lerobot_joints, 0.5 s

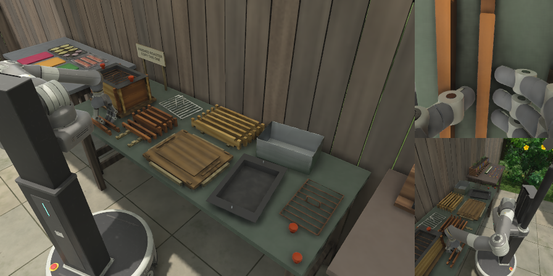R joints -77 87 -68 112 72 81 -39, 501 192 35, 0 0 -100, 94 -34 0, 21, tips 0 -23 176, 30 21 178, 0 21 178, -30 21 178. Torso joints 827. Base. Camera -672 -1015 1016, 73 33 -59, 38 -92 -4
{"j1.pos": -77.1, "j2.pos": 86.9, "j3.pos": -68.1, "j4.pos": 112.0, "j5.pos": 72.3, "j6.pos": 81.5, "j7.pos": -39.0, "grip.pos": 14, "thumb_x.pos": 0.0, "thumb_y.pos": -23.1, "thumb_z.pos": 175.7, "index_x.pos": 30.3, "index_y.pos": 21.2, "index_z.pos": 178.1, "middle_x.pos": 0.0, "middle_y.pos": 21.3, "middle_z.pos": 178.1, "ring_x.pos": -30.3, "ring_y.pos": 21.3, "ring_z.pos": 178.1, "t1.pos": 826.5, "forward.pos": 0.0, "left.pos": 0.0, "turn_left.pos": 0.0}

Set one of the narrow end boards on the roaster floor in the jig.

{"j1.pos": -77.2, "j2.pos": 86.1, "j3.pos": -68.3, "j4.pos": 112.4, "j5.pos": 71.6, "j6.pos": 81.4, "j7.pos": -39.0, "grip.pos": 7, "thumb_x.pos": 0.0, "thumb_y.pos": -17.6, "thumb_z.pos": 175.7, "index_x.pos": 30.3, "index_y.pos": 16.2, "index_z.pos": 178.1, "middle_x.pos": 0.0, "middle_y.pos": 16.3, "middle_z.pos": 178.1, "ring_x.pos": -30.3, "ring_y.pos": 16.3, "ring_z.pos": 178.1, "t1.pos": 821.4, "forward.pos": 0.0, "left.pos": 0.0, "turn_left.pos": 0.0}
